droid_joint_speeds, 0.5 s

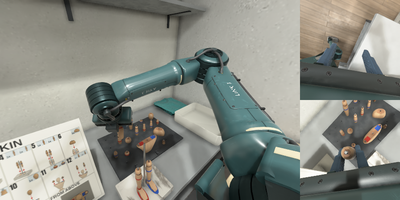R joints 119 41 -111 121 -104 93 114, 462 -213 228, 45 -35 -82, -61 -79 0, 27. L joints 126 4 99 126 -114 -61 -25, 182 511 170, 1 0 -100, 99 10 1, 66. Torso joints 363. Base. Head -40 26. Camera 100 -59 522, 69 -58 -44, -64 -77 0

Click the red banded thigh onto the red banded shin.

[0.40, -0.55, -0.02, 0.19, 0.86, 0.15, 1.14, 1.00, 0.00, 0.00, 0.00, 0.00, 0.00, 0.00, 0.00, 0.40, -0.001, 0.000, 0.000, 0.000, 0.00, 0.00]
